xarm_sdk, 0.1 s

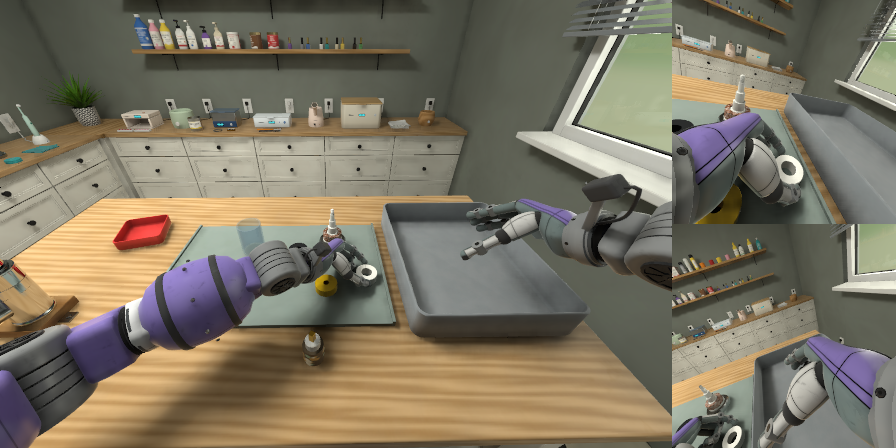R 520 -228 174, 36 68 -64, 88 -47 0, 96, tips 15 -12 123, 21 106 124, 4 106 125, -12 107 122. L 570 -55 30, 0 -77 -63, -100 0 0, 32, tips 16 -14 124, 15 -79 126, 7 -43 74, -10 -40 66. Base. Head 1 35. Camera 179 1 434, 81 1 -58, 1 -100 0
right.set_servo_cartesian([520.4, -228.0, 174.2, 180.0, -50.2, 61.9])
right.set_gripper_position(850)
right.move_thumb(15.0, -12.1, 123.1)
right.move_index(21.1, 105.7, 124.2)
right.move_middle(4.0, 106.4, 125.3)
right.move_ring(-12.5, 106.8, 121.6)
left.set_servo_cartesian([570.0, -55.5, 29.9, 179.9, -50.6, -89.9])
left.set_gripper_position(285)
left.move_thumb(15.5, -14.1, 124.2)
left.move_index(15.3, -79.4, 125.6)
left.move_middle(6.6, -43.3, 74.1)
left.move_ring(-9.9, -40.1, 66.0)
base.move(0.0, 0.0, 0.0)
head.move(0.7, 35.5)

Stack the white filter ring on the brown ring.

right.set_servo_cartesian([520.4, -227.9, 174.3, 180.0, -50.2, 61.9])
right.move_thumb(14.9, -12.0, 123.1)
right.move_index(21.1, 105.6, 124.3)
right.move_middle(3.9, 106.3, 125.3)
right.move_ring(-12.6, 106.7, 121.6)
left.set_servo_cartesian([569.0, -57.2, 26.5, 180.0, -50.6, -89.9])
left.set_gripper_position(238)
left.move_thumb(15.5, -18.1, 124.2)
left.move_index(15.3, -74.4, 125.6)
left.move_middle(6.6, -43.3, 74.2)
left.move_ring(-9.9, -39.9, 65.9)
head.move(0.7, 35.4)
